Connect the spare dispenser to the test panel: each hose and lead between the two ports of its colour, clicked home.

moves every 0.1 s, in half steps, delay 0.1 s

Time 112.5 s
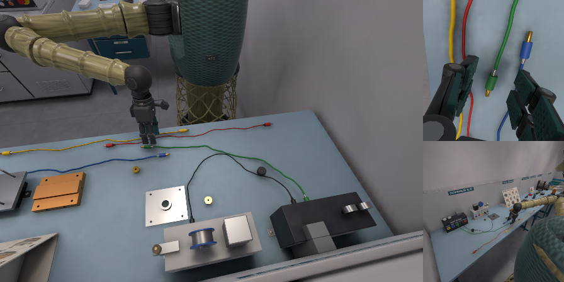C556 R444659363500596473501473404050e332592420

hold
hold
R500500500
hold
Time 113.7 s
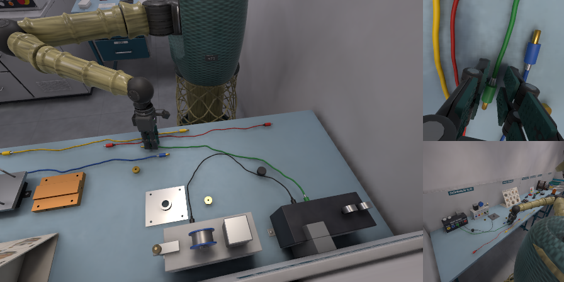C556 R444668360500596474500474404022e333594417

Re497510501
hold
hold
R500500500500500500478
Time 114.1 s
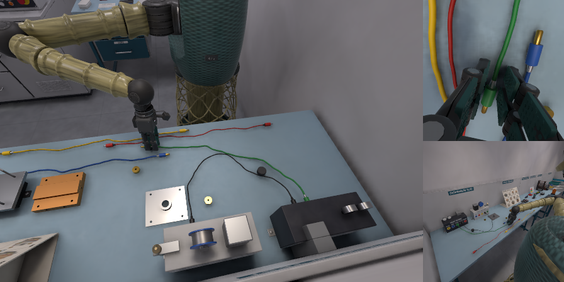C556 R444669359500596474500474404022e333595417

hold
hold
hold
hold
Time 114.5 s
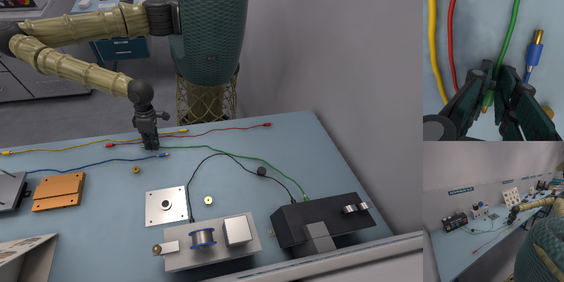C556 R444669359500596474500474404015e333595417

hold
R503476503
R506450507
R510420502498494499500
R516398493497488501500
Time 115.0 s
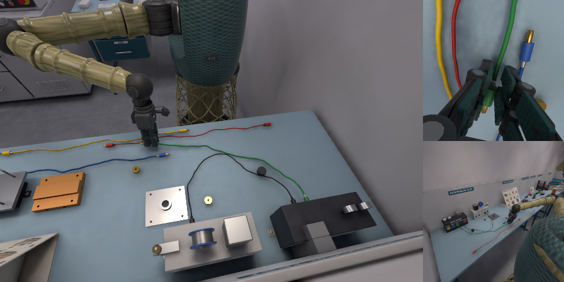C556 R445662360500596473500473404014e333593418

R522386483493478506500e511460487
R527382474486466509500e512462485
R530388467475456514500
R533396459471450519500
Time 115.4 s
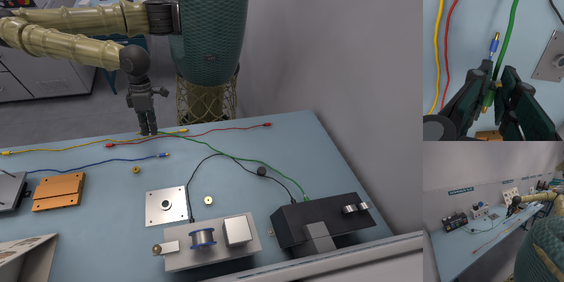C556 R449636356502594465522466409014e334585416

R537408442477446521500
R544420425484444524500e536462456
R548446407490442526500e547468443
R551474395492442527500e554474437
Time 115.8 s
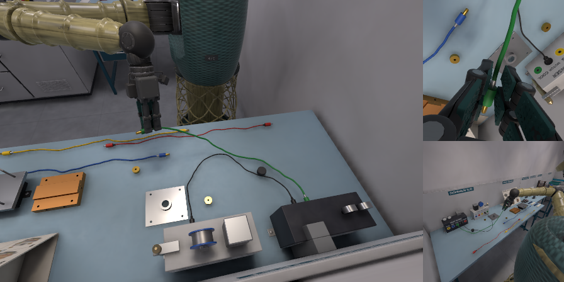C556 R457619344503588453557460429014e341575409

R550502391492442527500e554488437
R547526394494440526500e555496440
R539548404503442527500e550506442
R532564418512444526500e552514443
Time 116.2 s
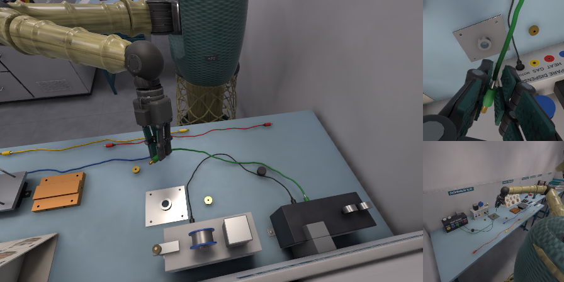C556 R468619318507588453592476469014e353571395

R524578437524448522500e553518445
R517586455535452520500e555520446
R511594466544460519500e564532439
R507600466546468515500e569538438
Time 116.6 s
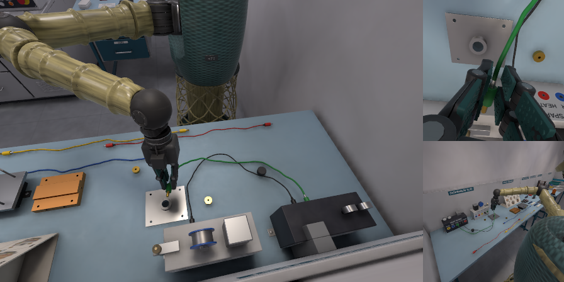C556 R473636305505597475600495503014e365574383

R508596458536478512500e566538446
R510580452523486507500e560536455
R511548455e544522470
R508520462e529512481
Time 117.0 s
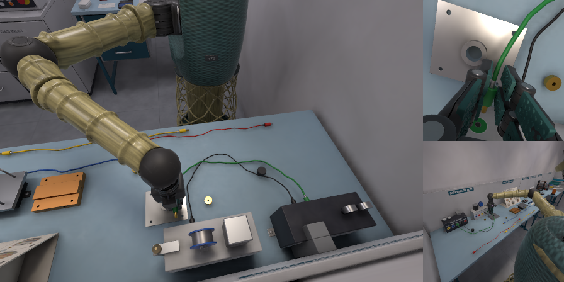C556 R475656295500600501598500518014e380583370

R503504480
hold
R500498500
R500498500500500500500
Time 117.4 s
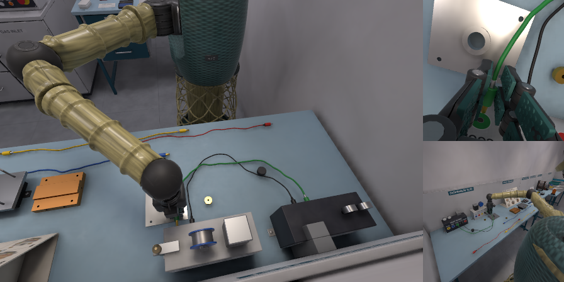C556 R476657291500600500598500518014e383584368

hold
R502498494
R503498486
R504500484
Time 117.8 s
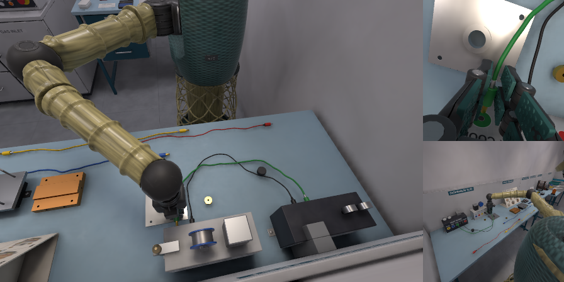C556 R476657290500600500598500518014e384584368

R505500487
R502498488
R502498490
R502498490
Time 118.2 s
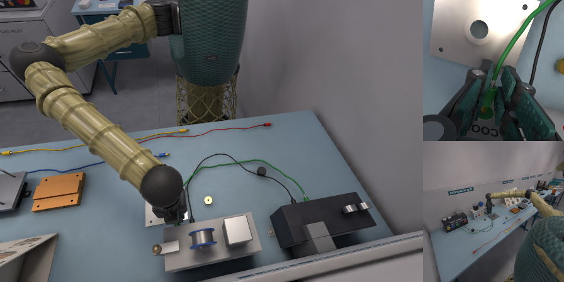C556 R476657287500600500598500518014e386584366

R503500486
R504500484
R504500484
R503500480496500500500e508506495
